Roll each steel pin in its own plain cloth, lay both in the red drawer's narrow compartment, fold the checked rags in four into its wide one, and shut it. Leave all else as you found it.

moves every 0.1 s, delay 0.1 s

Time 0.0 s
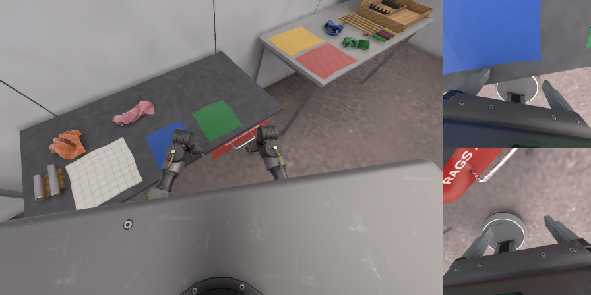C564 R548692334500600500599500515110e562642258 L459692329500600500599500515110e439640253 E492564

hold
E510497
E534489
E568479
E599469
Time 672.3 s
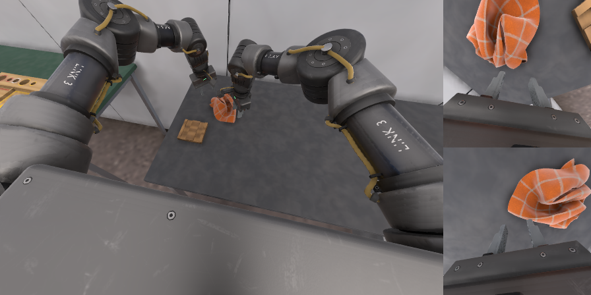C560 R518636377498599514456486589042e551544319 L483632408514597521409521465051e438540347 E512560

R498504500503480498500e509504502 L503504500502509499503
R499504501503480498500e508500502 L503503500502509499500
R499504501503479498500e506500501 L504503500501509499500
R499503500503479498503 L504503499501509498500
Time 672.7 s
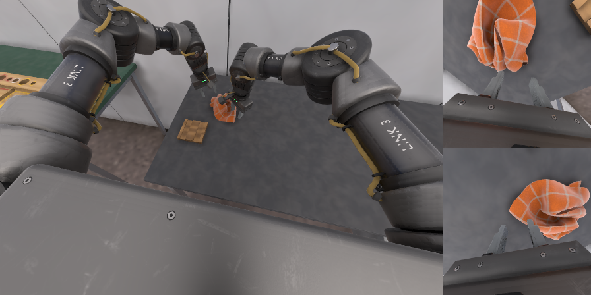C560 R517638377497598518433485572042e554545319 L484633408518596520406523477054e437541347 E512560

R498504500503479498500 L504504499501509498503
R498503501504479498500 L503504500501509498500
R498504500503479499500e509503501 L504504500501509499500e496507501
R499504500503479499500e510503501 L504504499501509499500
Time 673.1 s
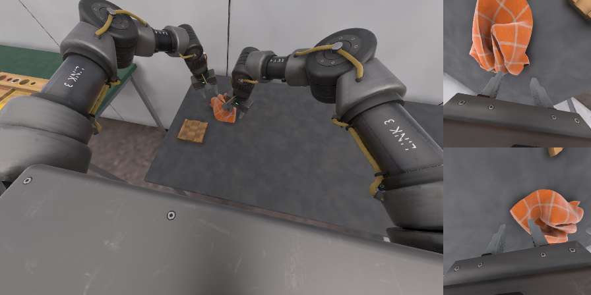C560 R516639378494598521415484550045e557544320 L485635408523595519404525489057e436543347 E512560

R499504500503480498500e508504501 L504503499501509499503
R498503500503479498503e507503501 L504503499501509499500
R498503499503481498500 L503503499501508499500
R499502501502487499500 L503502500501505499500
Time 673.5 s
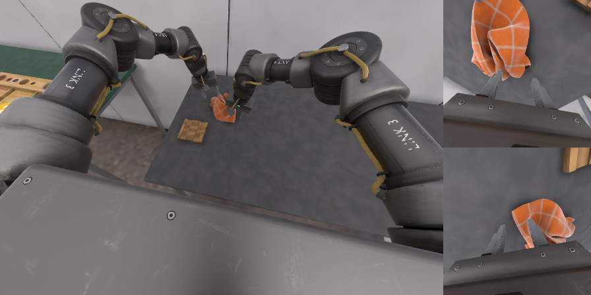C560 R516640377490597522404485524048e559546320 L487636407526595518404527501060e435544347 E512560

hold
R500500500
hold
hold
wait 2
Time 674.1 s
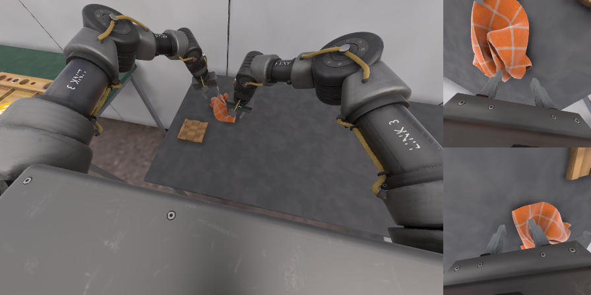C560 R516641378489597522403485519048e560546320 L487636407527595518404527502060e435544347 E512560

hold
hold
L500499499
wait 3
R499505501 L501505501
R498510502 L503511502500500500497
R498514502 L504515502
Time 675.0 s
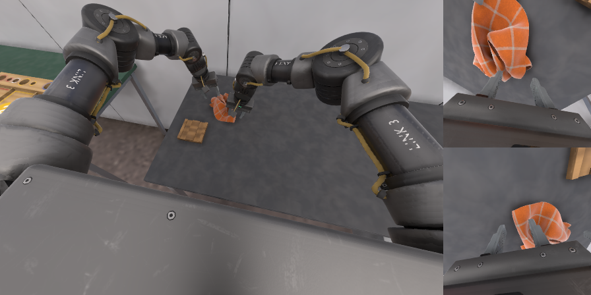C560 R516642378489597522403485519048e559547320 L487637407527595517404527502060e436546347 E512560

R498515503 L504515503
R498514503 L503514502
R498512502 L503513501
R498508501 L502508501
